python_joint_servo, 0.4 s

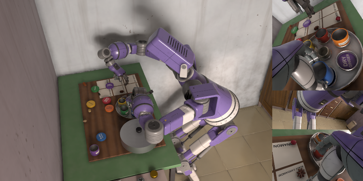R joints 113 57 -67 85 121 -112 -97, 455 -281 116, 0 0 -100, -71 71 0, 78, tips 15 0 125, 24 94 126, 6 93 126, -10 40 66. L joints 123 31 -89 123 75 -63 31, 404 -42 69, -5 9 -99, -42 90 11, 45, tips 16 -16 124, 24 -76 125, 7 -75 126, -10 -43 56. Torso joints 327. Base. Camera 572 1262 1396, -10 -74 -67, -98 18 -5
right.servo_j([1.966, 1.001, -1.170, 1.486, 2.107, -1.957, -1.696])
right.gripper.move(0.078)
right.move_thumb(0.015, 0.000, 0.125)
right.move_index(0.024, 0.094, 0.126)
right.move_middle(0.006, 0.093, 0.126)
right.move_ring(-0.010, 0.040, 0.066)
left.servo_j([2.143, 0.545, -1.558, 2.154, 1.309, -1.105, 0.541])
left.gripper.move(0.045)
left.move_thumb(0.016, -0.016, 0.124)
left.move_index(0.024, -0.076, 0.125)
left.move_middle(0.007, -0.075, 0.126)
left.move_ring(-0.010, -0.043, 0.056)
torso.move(0.327)
base.move(0.000, 0.000, 0.000)

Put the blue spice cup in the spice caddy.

right.gripper.move(0.079)
left.servo_j([2.105, 0.551, -1.576, 2.162, 1.242, -1.077, 0.552])
left.gripper.move(0.031)
left.move_thumb(0.016, -0.035, 0.121)
left.move_index(0.023, -0.067, 0.124)
left.move_middle(0.006, -0.065, 0.123)
